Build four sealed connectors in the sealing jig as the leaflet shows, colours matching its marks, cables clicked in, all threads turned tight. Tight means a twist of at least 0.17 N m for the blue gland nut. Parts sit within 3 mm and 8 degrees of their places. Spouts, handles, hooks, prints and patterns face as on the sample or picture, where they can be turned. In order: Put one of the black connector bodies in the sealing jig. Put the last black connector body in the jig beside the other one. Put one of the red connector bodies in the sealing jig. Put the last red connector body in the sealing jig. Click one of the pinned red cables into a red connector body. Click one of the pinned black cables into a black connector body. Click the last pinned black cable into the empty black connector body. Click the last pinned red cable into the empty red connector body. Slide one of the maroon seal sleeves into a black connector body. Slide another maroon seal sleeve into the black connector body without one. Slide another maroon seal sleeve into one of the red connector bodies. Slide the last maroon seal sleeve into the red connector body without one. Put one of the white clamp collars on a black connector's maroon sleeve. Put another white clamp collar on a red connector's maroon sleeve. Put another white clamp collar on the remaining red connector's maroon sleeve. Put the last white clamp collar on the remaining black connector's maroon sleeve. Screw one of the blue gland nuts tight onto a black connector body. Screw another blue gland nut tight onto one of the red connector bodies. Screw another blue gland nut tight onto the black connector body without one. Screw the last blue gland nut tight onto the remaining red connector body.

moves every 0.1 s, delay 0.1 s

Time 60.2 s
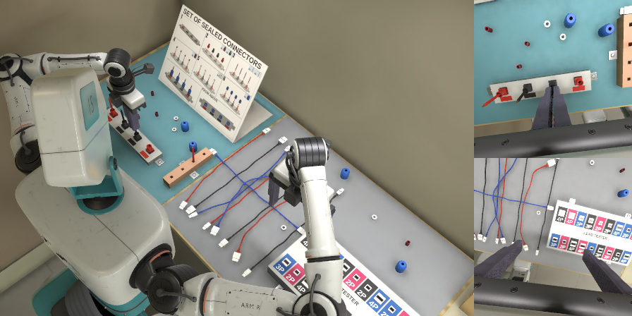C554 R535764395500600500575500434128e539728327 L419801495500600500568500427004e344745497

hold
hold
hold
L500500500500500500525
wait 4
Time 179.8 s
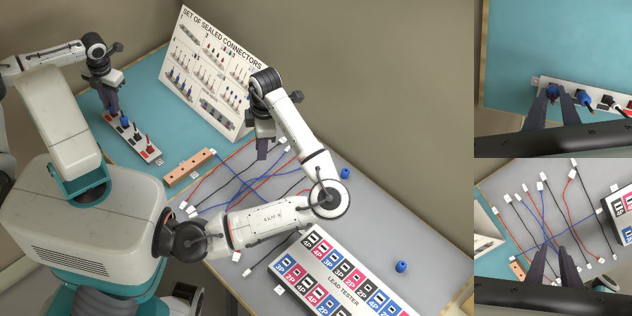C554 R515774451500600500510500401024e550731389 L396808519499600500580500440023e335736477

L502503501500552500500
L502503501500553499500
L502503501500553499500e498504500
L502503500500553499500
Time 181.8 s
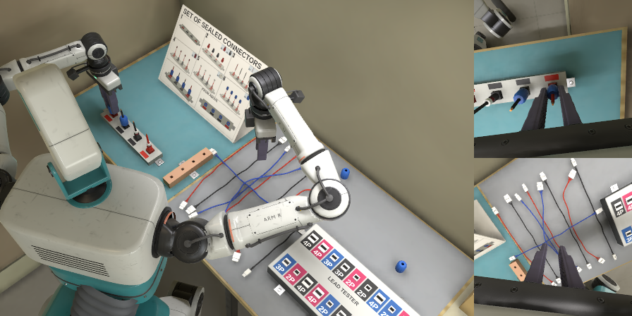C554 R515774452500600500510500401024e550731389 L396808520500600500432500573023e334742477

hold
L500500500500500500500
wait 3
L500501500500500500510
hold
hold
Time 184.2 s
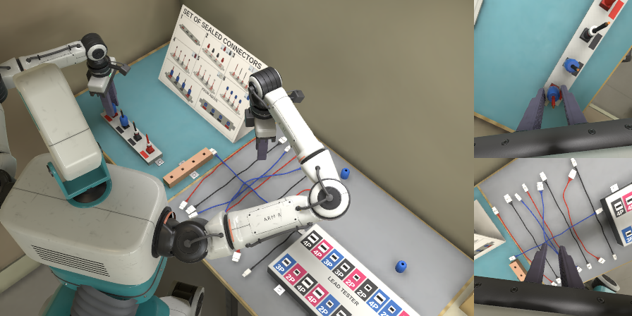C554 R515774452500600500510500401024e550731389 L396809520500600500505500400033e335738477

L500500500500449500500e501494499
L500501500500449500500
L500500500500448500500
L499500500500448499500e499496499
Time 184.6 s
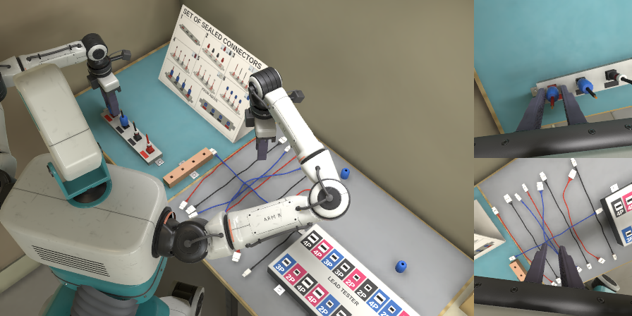C554 R515774452500600500510500401024e550731389 L397809520500600500574501433033e335737477

L499500500500448499500
L500499500500448500500
L500500500499448500500e503495500
L501500500500449500500
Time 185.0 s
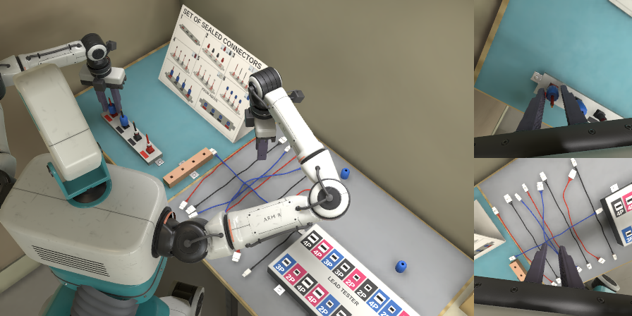C554 R515774452500600500510500401024e550731390 L396809520500600500600500506033e336735476

L500500500500449500500
L500500500500448499500e501495499
L500500500500448499500
L500500500500449500500
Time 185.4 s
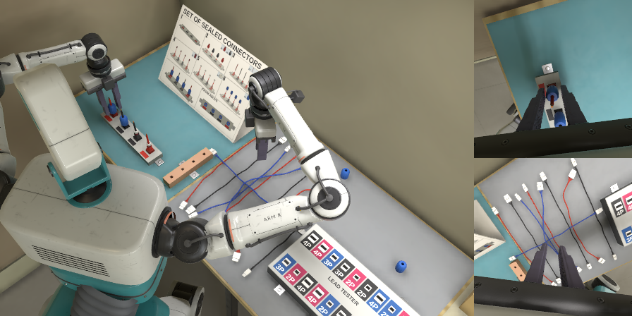C554 R515774452500600500510500401024e550731390 L396809520500600500566500575033e336733476

L500500500500449500500e503492499
L500500500500448500500
L501499500500448500500
L500500500500450500500
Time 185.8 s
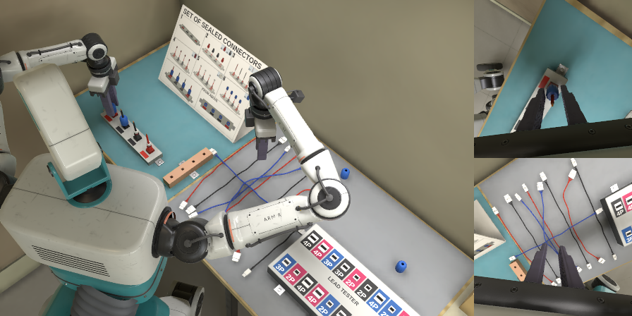C554 R515774452500600500510500401024e550731389 L397809520500600500494500600033e337730476

L500500500500466500500
L500500499500486500500
L500500500
hold
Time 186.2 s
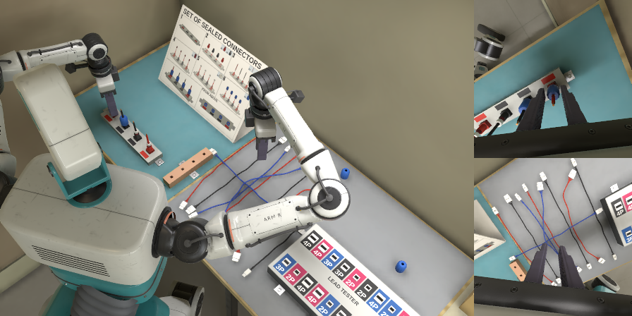C554 R515774452500600500510500401024e550731389 L397809520500600500464500593033e337730475

L500500500500501500483
L500500500
hold
hold
L500500500500501500500e500497499
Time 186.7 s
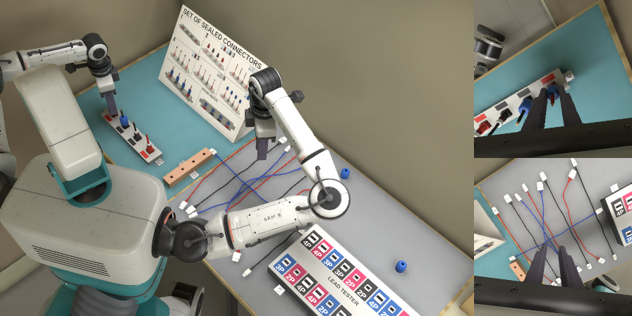C554 R515774452500600500510500401024e550731389 L397809520500600500464500593024e337730476

L500500500500518500492e499499499
L500500500500539500500
L500501500500549500500
L500500500500551500500e498505501
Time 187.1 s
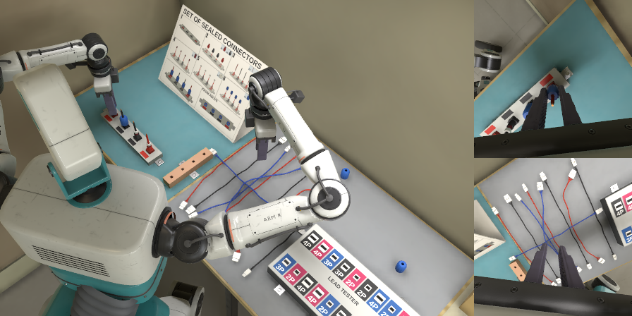C554 R515774452500600500510500401024e550731389 L396809520499600500512500599024e337731476

L500500501500551500500
L500500501500552500500e498503500
L500500501500552499500
L501500501500552499500
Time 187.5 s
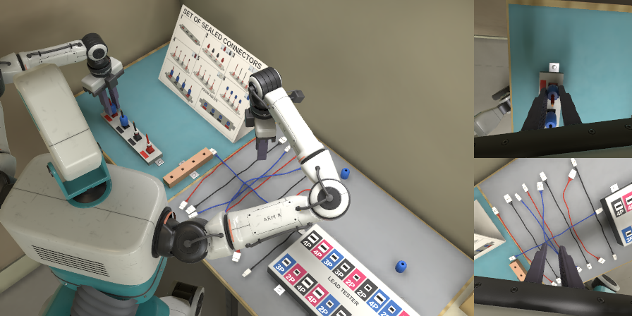C554 R515774452500600500510500401024e550731389 L396809519500600499572501569024e336733476

L501500501501552500500e499505501
L501500501501552500500
L502500501501552499500e498503500
L502500501500552499500
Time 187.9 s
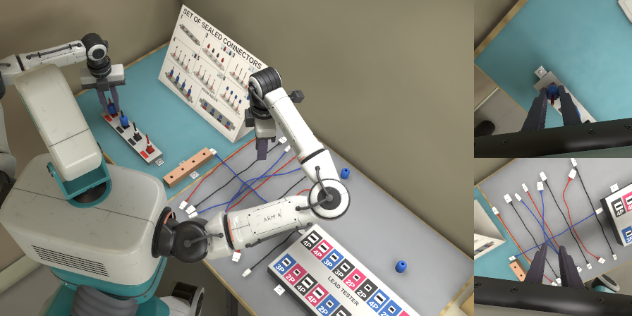C554 R515774452500600500510500401024e550731390 L396809519499600499600501498024e335735476

L502500501500552499500
L502500501500552499500e499502500
L503500501501552499500
L503500501501552499500
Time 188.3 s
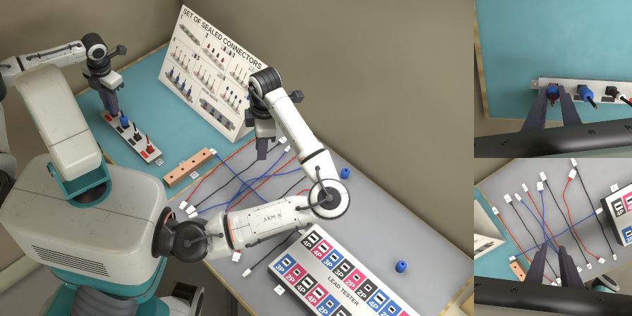C554 R515774452500600500510500401024e550731390 L396809520499600500561501421024e335737477

L503500501500552498500
L503500501500552498500e498503500
L503500500500552499500
L503500500500552499500
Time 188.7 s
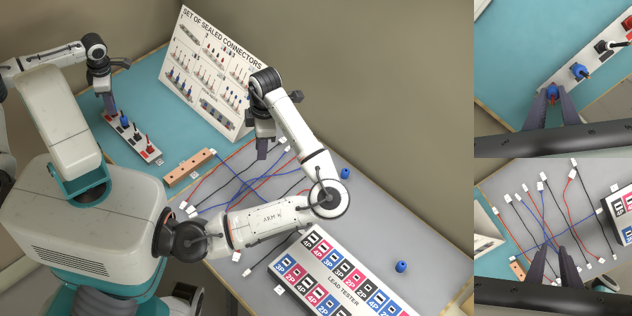C554 R515774452500600500510500401024e550731390 L396809520499600500487500401024e335739477

L503500500500552499500e499502500
L503500499500552499500
L503500499500552499500
L502500499499552499500e499502500
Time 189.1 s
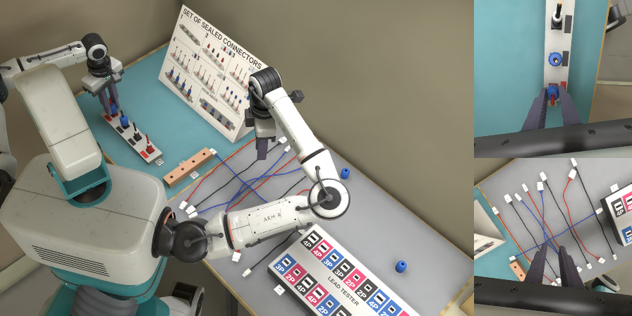C554 R515774452500600500510500401024e550731390 L396809520499600500427499432024e335740477

L502500499499552499500
L502500498499552499500
L501500498500552499500
L501500498500552500500e499502500
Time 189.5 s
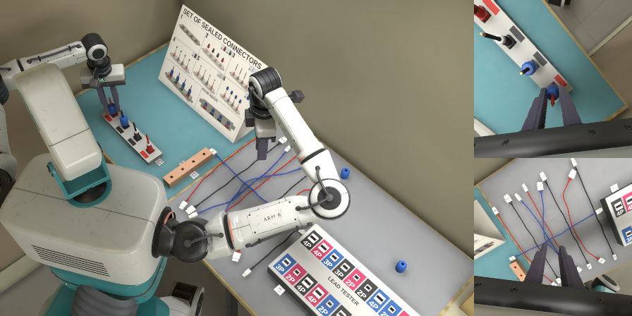C554 R515774452500600500510500401024e550731389 L396809520500600500400500503024e334742477

L501500499499552500500
L501500499499551500500e500501500
L501500499499534500500
L500500499500513500500
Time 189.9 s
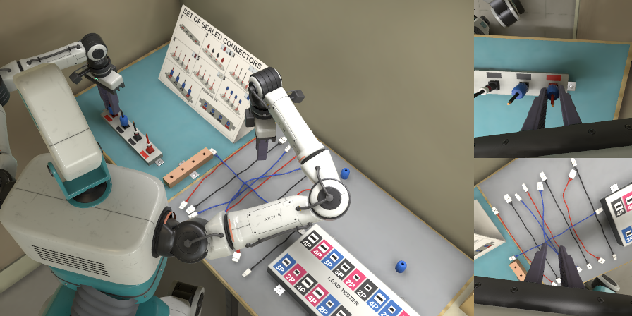C554 R515774452500600500510500401024e550731389 L396809520500600500431500573024e335742477

hold
L500500500
L500500500499500500510
hold
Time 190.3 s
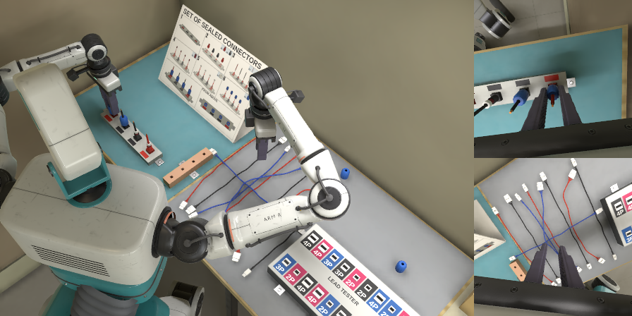C554 R515774452500600500510500401024e550731389 L396809520500600500433500574024e334742477

hold
hold
L500500500500499500500
L500500500500483500500
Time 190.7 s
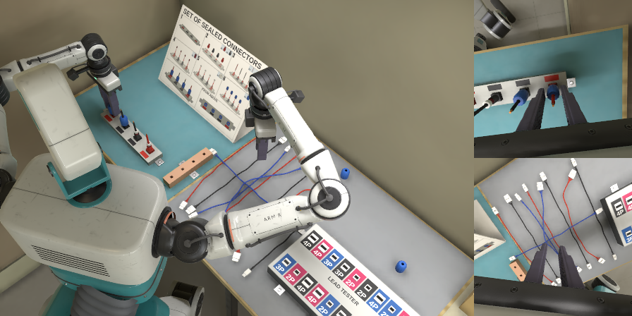C554 R515774452500600500510500401024e550731389 L396809520500600500433500574034e335742477

L500500500500462500500
L500500500500450500500e499497499
L500500500500448500500
L500499500500448500500e500494499
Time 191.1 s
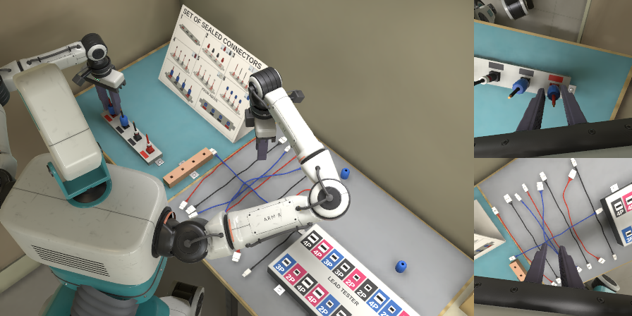C554 R515774452500600500510500401024e550731389 L396809520500600500403500525034e334742477

L500500500500448500500
L500500500500449500500
L500500500500449500500
L500500500500448500500e501496500
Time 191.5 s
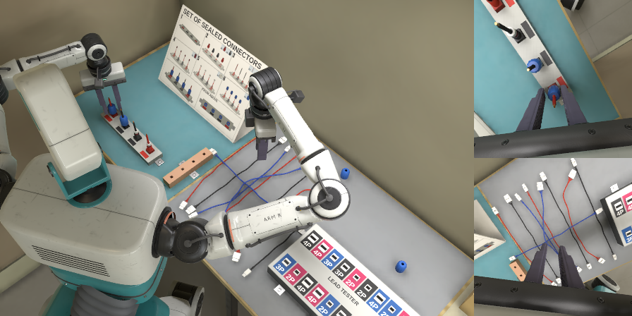C554 R515774452500600500510500401024e550731389 L396809520500600500419500442034e334741477

L500500500500448500500
L500500500500448500500
L500500500500448500500e500496499
L500500500500448500500
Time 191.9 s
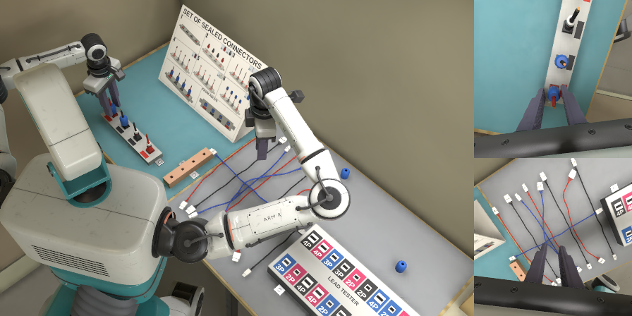C554 R515774452500600500510500401024e550731389 L396809520500600500475500403034e334739477

L500500500500448500500
L500500500499449500500e503494500
L500500500499449500500
L500499500500448500500
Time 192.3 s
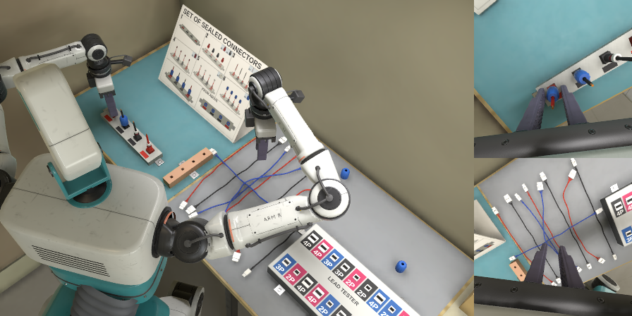C554 R515774452500600500510500401024e550731390 L396809520500600500551500414034e335737477

L500500500500448500500
L500500500500448500500e501495499
L500500500500448500500
L500500500500448500500
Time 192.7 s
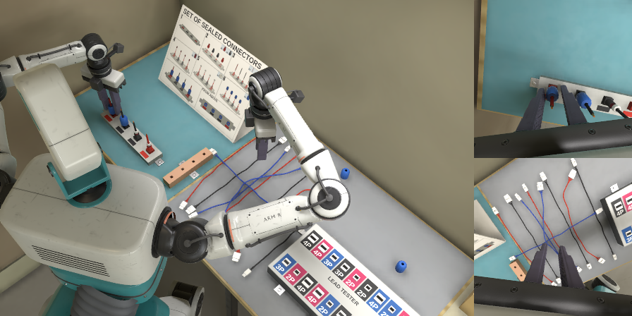C554 R515774452500600500510500401024e550731390 L397809520500600500597500476034e335736476

L500500500500449500500e501494499
L500500500500449500500
L500500500500448500500
L500500500500448499500e501495499
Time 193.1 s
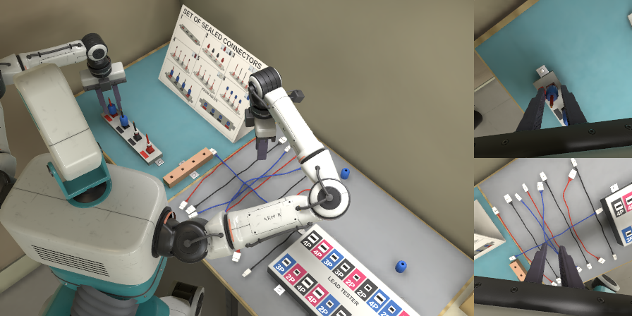C554 R515774452500600500510500401024e550731389 L396809520499600500586501551034e336734476

L500500500500448499500
L500500500500448500500
L500500500500449500500e502493499
L500500500500449500500
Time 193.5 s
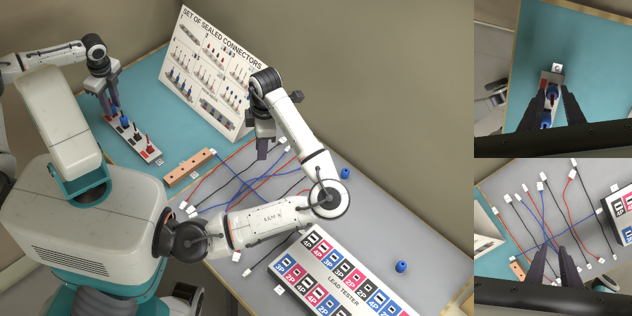C554 R515774452500600500510500401024e550731390 L396809520500600500515500599034e337731476

L500500500500450500500
L500500500500465500500
hold
L500500500500498500500
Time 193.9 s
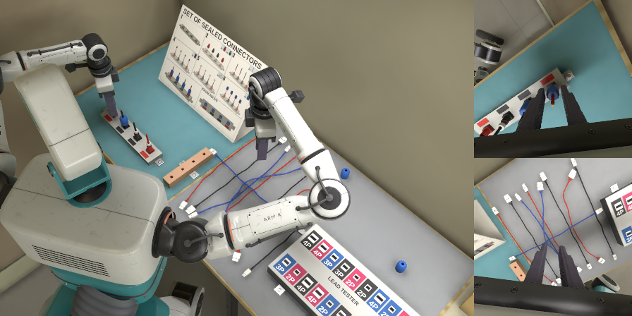C554 R515774452500600500510500401024e550731389 L397809520500600500465500594034e337730476

hold
L500500500500500500479
hold
hold
hold
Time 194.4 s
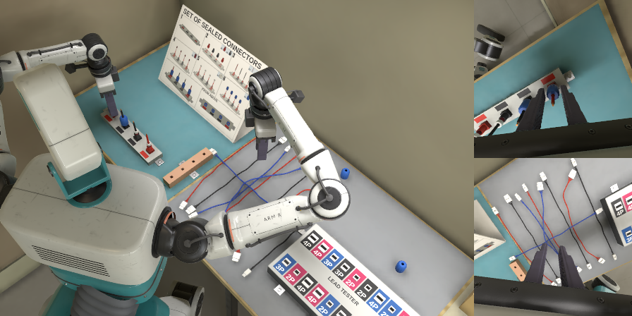C554 R515774452500600500510500401024e550731389 L397809520500600500465500594024e337730476

L500500500500502500500
L500500500500518500500e500500500
L500500500500538500500
L500500500500549500500
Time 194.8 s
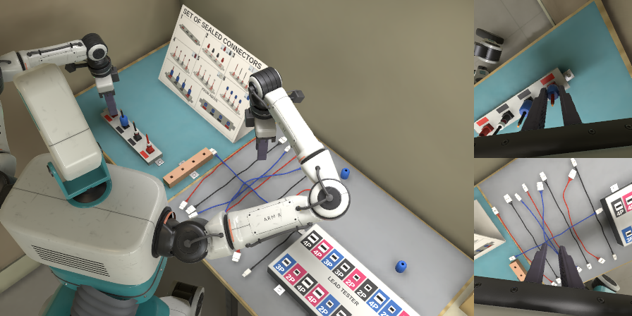C554 R515774452500600500510500401024e550731389 L397809520500600500483500599024e337731476

L500500500500551500500e498503500
L500500501500552500500
L500500501500552500500
L500500501501551500500
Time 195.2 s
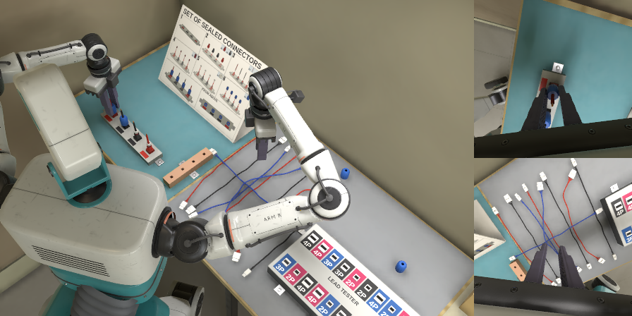C554 R515774452500600500510500401024e550731389 L396809519500600499565501576024e336733476

L500500501501552500500e498503500
L501500501501552500500
L501500502500552500500
L501500502500552499500e500503501
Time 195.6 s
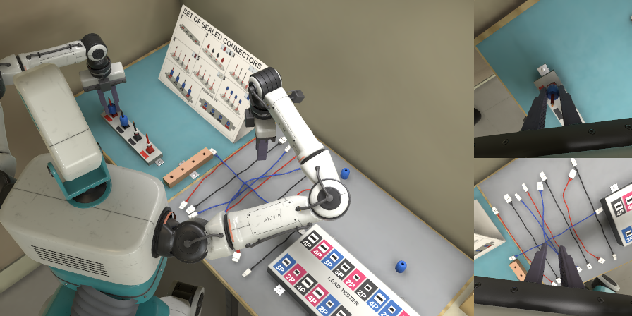C554 R515774452500600500510500401024e550731390 L396809519499600500599501517024e336735477

L502500502501552499500
L502500501501552499500
L503500501501552499500e498503500
L503500501501551498500
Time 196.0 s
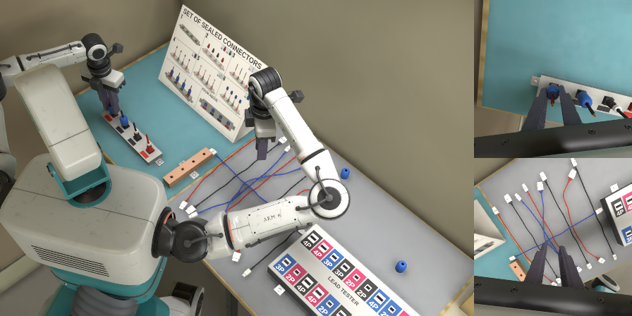C554 R515774452500600500510500401024e550731390 L396809519499600499582501442024e335737477

L503500501500552498500
L503500501500552499500e499503500
L503500501501552499500
L503500500501552499500
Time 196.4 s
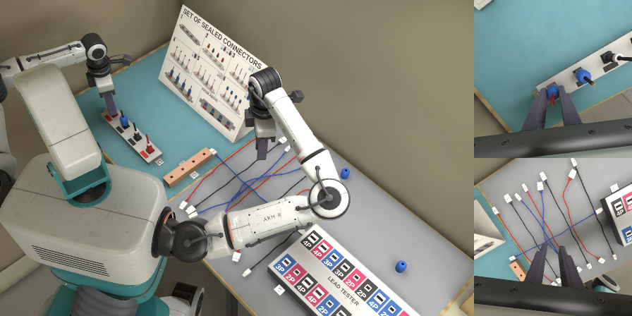C554 R515774452500600500510500401024e550731389 L396809520499600500517500401024e335738477

L503500500500552499500e499503500
L503500500499552499500
L503500499499552499500
L503500499500552499500e499502500
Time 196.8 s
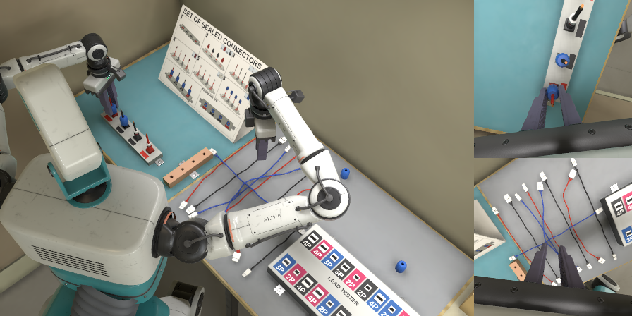C554 R515774452500600500510500401024e550731390 L396809520499600500442499418024e335740477

L503500498500552499500
L502500498499552499500
L502500498499552499500e499502500
L502500498499552499500
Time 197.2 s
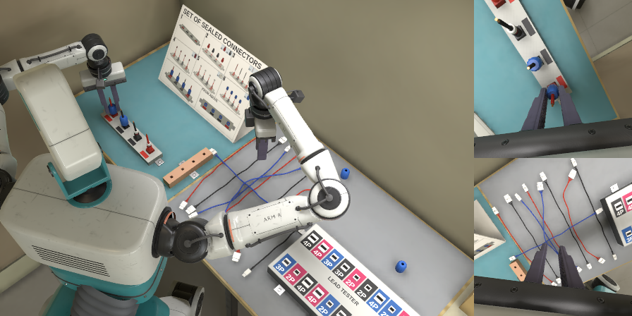C554 R515774452500600500510500401024e550731390 L396810520499600501401500483024e334741477

L501500498499552500500
L501500498499552500500e501502501
L501500498499551500500
L501500498500535500500
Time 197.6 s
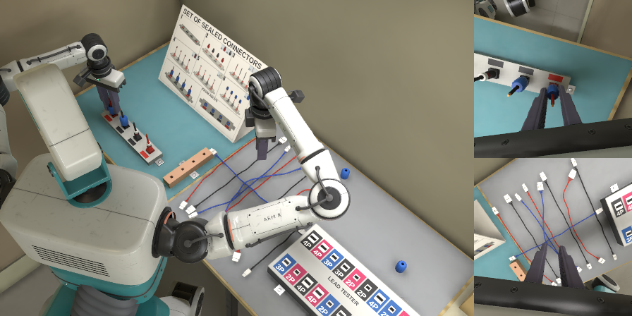C554 R515774452500600500510500401024e550730389 L396810520500600500423500564024e334742477

L500500499500515500500
hold
hold
L501500499499501500510
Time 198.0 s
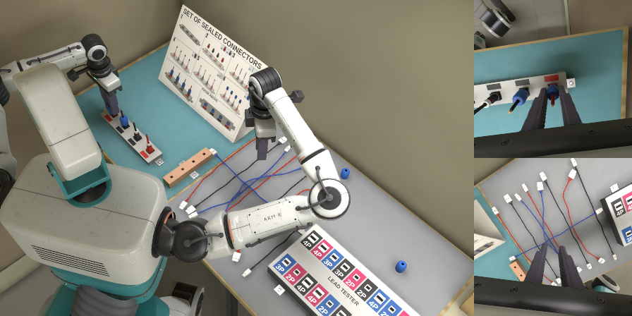C554 R515774452500600500510500401024e550731389 L396810520500600500432499573024e334743477

hold
hold
hold
L500500501500500499500
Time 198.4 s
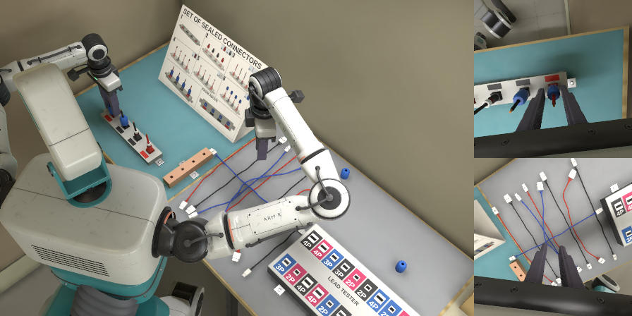C554 R515774452500600500510500401024e550731389 L397810520500600500432500574034e335743478

L500500501500486500500
L499500500500468500500e499496499
L500500500500459500500
L500499500500457500500
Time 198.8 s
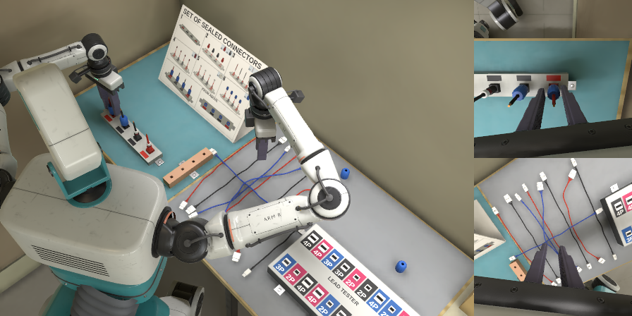C554 R515774452500600500510500401024e550731389 L396809520500600500409500542034e334742477

L500500500500457500500
L500500500500457500500e499497499
L500500500500457500500
L500500500500458500500
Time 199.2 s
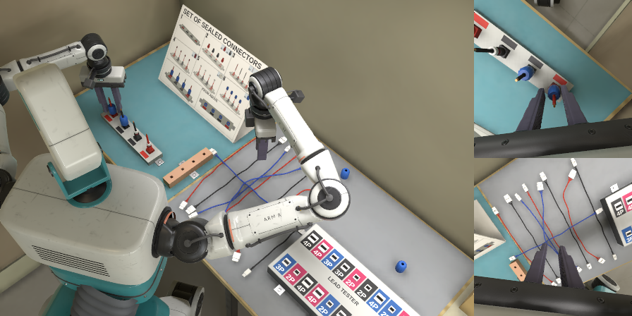C554 R515774452500600500510500401024e550731389 L396809520500600500401500486034e334741477

L500500500500472500500
L500500500500489500500
L500500500
hold
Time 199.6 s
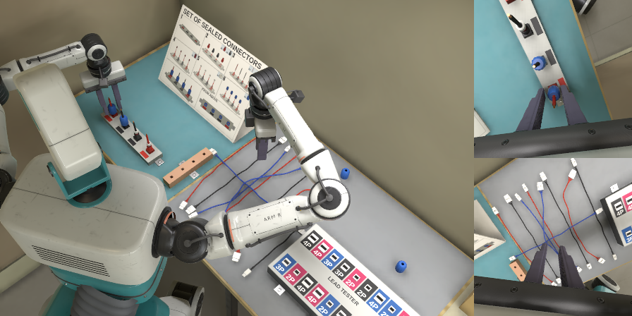C554 R515774452500600500510500401024e550731389 L396809520500600500412500453034e334741477

L500500500500501500479
Le501496500
hold
hold
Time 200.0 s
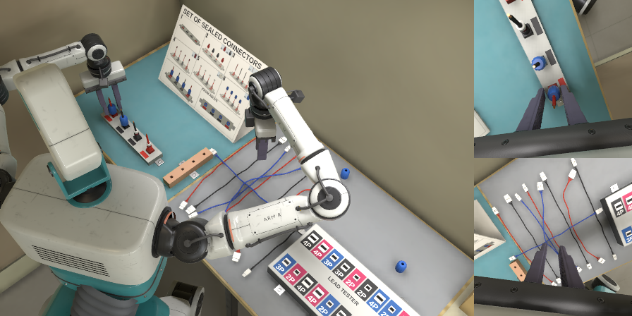C554 R515774452500600500510500401024e550730389 L396810520500600500411500454025e334740477

L501500500500501500500
L501500500500514500500
L501500500500531500500
L501500500500541499500
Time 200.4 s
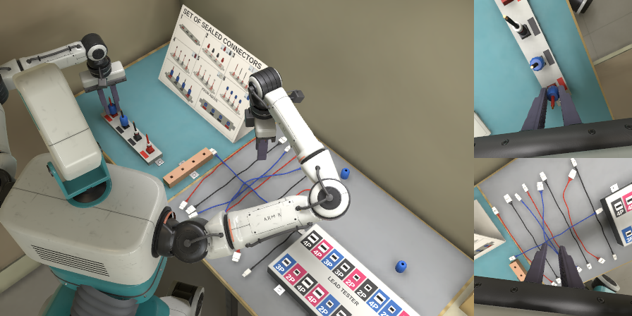C554 R515774452500600500510500401024e550731389 L396810520499600500406499467024e335741477

L501500500500544499500e499502500
L501500501501533499500
L502500500501518499500
L502500500500510499500
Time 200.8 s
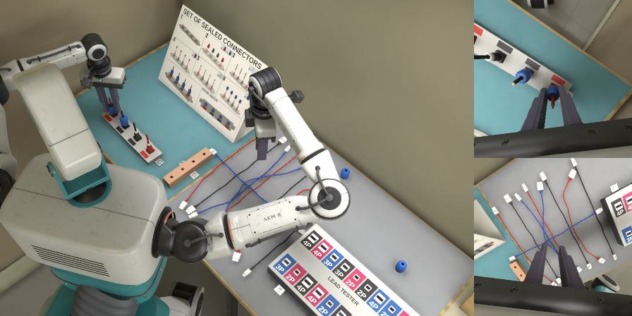C554 R515774452500600500510500401024e550731389 L396810520499600500401499517024e334742477

L502500500500508499500
L502500500500508499500
L502500500500508499500
hold
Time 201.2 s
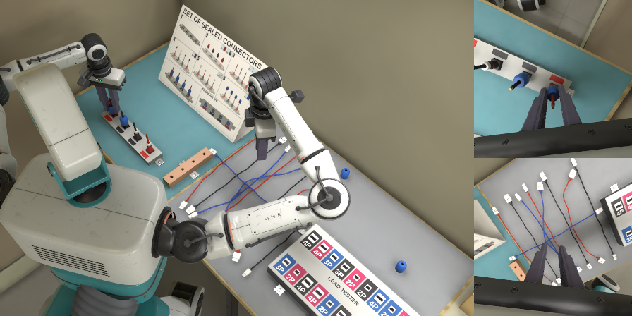C554 R515774452500600500510500401024e550731389 L396810520499600500404500526023e335742477

hold
R500500500500500500518 L502500500500503500511
hold
hold
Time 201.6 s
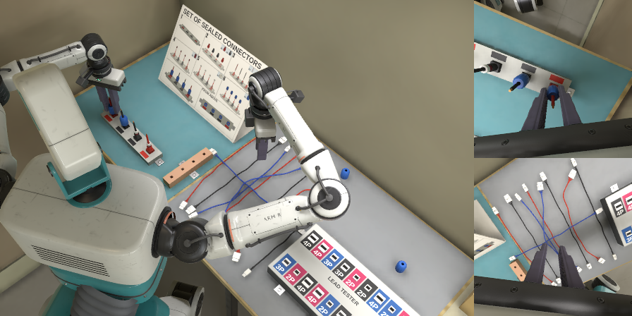C554 R515774452500600500510500401034e550731389 L396810520499600499404499529023e335742478

hold
hold
L500500499500501499500
R501500500 L499499499
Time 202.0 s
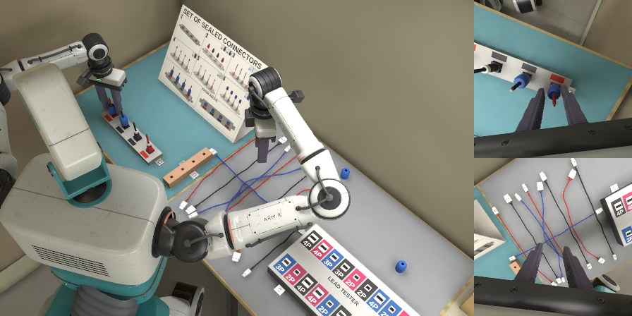C554 R515774452500600500510500401042e550731389 L397809520499600500405500530034e335742477

R513502502500496500500 L499489500500498500500
R528505505500492500500 L500474500500495500500
R540510506500490500500 L501463500500494500500e502481497
R548514508500488500500 L498459499500493500500
